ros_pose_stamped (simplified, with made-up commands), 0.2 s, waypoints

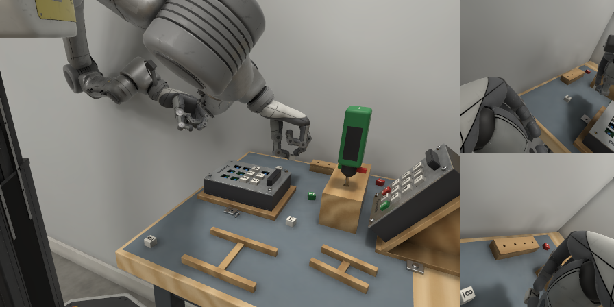R 619 -78 954, 12 -7 -99, 99 -7 12, 1, tips 18 39 123, 19 65 124, 7 47 71, -11 45 63. L 395 81 980, 21 -69 -69, -92 -38 9, 3, tips 17 -36 122, 18 -65 124, 7 -47 81, -11 -44 71. Base. Camera 361 -742 1230, 15 92 -36, 99 -16 1
right_pose: {position: {x: 0.6185, y: -0.0777, z: 0.9539}, orientation: {x: 0.732, y: 0.678, z: 0.021, w: 0.065}}
right_gripper: {position: 0.0009}
right_thumb: {thumb_x: 0.0177, thumb_y: 0.0387, thumb_z: 0.1228}
right_index: {index_x: 0.0188, index_y: 0.0645, index_z: 0.1243}
right_middle: {middle_x: 0.0071, middle_y: 0.0471, middle_z: 0.0714}
right_ring: {ring_x: -0.0105, ring_y: 0.0446, ring_z: 0.0630}
left_pose: {position: {x: 0.3949, y: 0.0814, z: 0.9803}, orientation: {x: 0.772, y: -0.497, z: 0.303, w: 0.255}}
left_gripper: {position: 0.0033}
left_thumb: {thumb_x: 0.0174, thumb_y: -0.0365, thumb_z: 0.1220}
left_index: {index_x: 0.0185, index_y: -0.0647, index_z: 0.1237}
left_middle: {middle_x: 0.0069, middle_y: -0.0473, middle_z: 0.0805}
left_ring: {ring_x: -0.0107, ring_y: -0.0435, ring_z: 0.0713}
base: {forward: 0.0000, left: 0.0000, turn_left: 0.000}

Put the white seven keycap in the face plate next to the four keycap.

right_pose: {position: {x: 0.5561, y: -0.0880, z: 0.9639}, orientation: {x: 0.532, y: 0.844, z: 0.004, w: 0.065}}
right_gripper: {position: 0.0001}
right_thumb: {thumb_x: 0.0186, thumb_y: 0.0445, thumb_z: 0.1207}
right_index: {index_x: 0.0197, index_y: 0.0578, index_z: 0.1210}
right_middle: {middle_x: 0.0071, middle_y: 0.0481, middle_z: 0.0694}
right_ring: {ring_x: -0.0115, ring_y: 0.0456, ring_z: 0.0620}
left_pose: {position: {x: 0.3954, y: 0.0823, z: 0.9800}, orientation: {x: 0.773, y: -0.497, z: 0.303, w: 0.255}}
left_gripper: {position: 0.0036}
left_thumb: {thumb_x: 0.0171, thumb_y: -0.0360, thumb_z: 0.1218}
left_index: {index_x: 0.0185, index_y: -0.0646, index_z: 0.1234}
left_middle: {middle_x: 0.0068, middle_y: -0.0472, middle_z: 0.0806}
left_ring: {ring_x: -0.0104, ring_y: -0.0435, ring_z: 0.0719}
base: {forward: 0.0004, left: -0.0004, turn_left: 0.000}
